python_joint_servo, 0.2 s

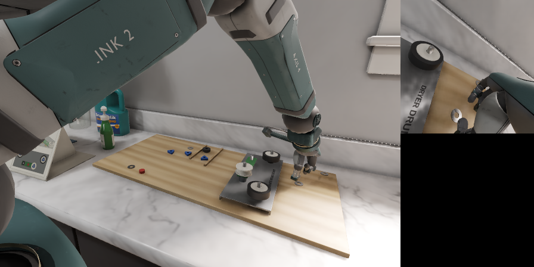R joints 15 47 86 9 0, 712 -153 34, 0 0 -100, 97 -25 0, 21, tips 17 22 106, 17 71 108, 6 44 74. Torso joints 689. Base. Camera 83 -232 362, 76 55 -34, 59 -80 3
arm.servo_j([0.253, 0.825, 1.509, 0.165, -0.004])
arm.gripper.move(0.021)
arm.move_thumb(0.017, 0.022, 0.106)
arm.move_index(0.017, 0.071, 0.108)
arm.move_middle(0.006, 0.044, 0.074)
torso.move(0.689)
base.move(0.000, 0.000, 0.000)

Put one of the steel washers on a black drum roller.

arm.servo_j([0.254, 0.830, 1.509, 0.158, -0.004])
arm.move_index(0.017, 0.072, 0.108)
